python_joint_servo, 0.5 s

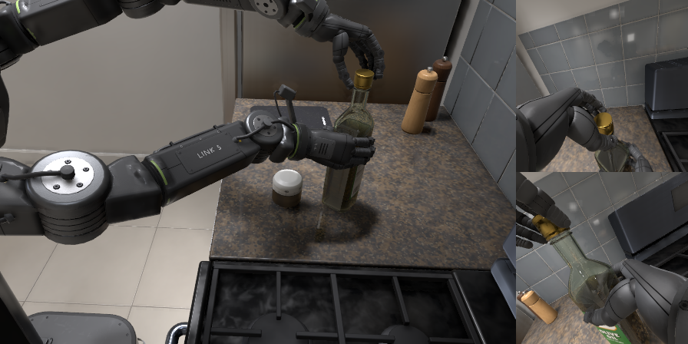R joints 79 -4 -80 40 13 -30 143, 776 109 163, 53 77 -34, 83 -56 1, 55, tips 14 7 105, 19 74 105, 5 74 105, -9 74 102, -22 74 92. L joints 110 17 -107 50 81 -46 75, 773 104 286, 36 -41 -84, -90 -40 -18, 40, tips 13 -13 105, 18 -66 106, 3 -66 105, -10 -66 103, -24 -68 92. Torso joints 738. Camera 612 -521 570, -1 78 -62, 100 4 2
right.servo_j([1.376, -0.076, -1.405, 0.701, 0.233, -0.522, 2.497])
right.gripper.move(0.055)
right.move_thumb(0.014, 0.007, 0.105)
right.move_index(0.019, 0.074, 0.105)
right.move_middle(0.005, 0.074, 0.105)
right.move_ring(-0.009, 0.074, 0.102)
right.move_little(-0.022, 0.074, 0.092)
left.servo_j([1.922, 0.296, -1.861, 0.880, 1.413, -0.795, 1.315])
left.gripper.move(0.040)
left.move_thumb(0.013, -0.013, 0.105)
left.move_index(0.018, -0.066, 0.106)
left.move_middle(0.003, -0.066, 0.105)
left.move_ring(-0.010, -0.066, 0.103)
left.move_little(-0.024, -0.068, 0.092)
torso.move(0.738)

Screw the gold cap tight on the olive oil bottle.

right.servo_j([1.375, -0.085, -1.414, 0.682, 0.239, -0.513, 2.502])
right.gripper.move(0.040)
right.move_thumb(0.011, 0.054, 0.089)
right.move_index(0.017, 0.046, 0.100)
right.move_middle(0.004, 0.059, 0.102)
right.move_ring(-0.009, 0.067, 0.102)
right.move_little(-0.022, 0.072, 0.093)
left.servo_j([1.909, -0.054, -2.023, 0.587, 1.144, -1.274, 2.072])
left.gripper.move(0.041)
left.move_thumb(0.013, -0.012, 0.105)
left.move_ring(-0.010, -0.067, 0.103)
